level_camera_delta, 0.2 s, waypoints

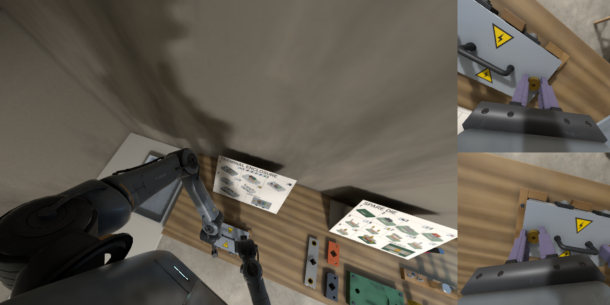R 75 966 -95, 0 100 0, -100 0 -5, 23. L -85 966 -39, 0 100 0, -100 0 -5, 23. Base. Camera 1017, 0 90 43, 100 0 0

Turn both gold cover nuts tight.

R499500500500526500477 L501500502501526500477 B500500500
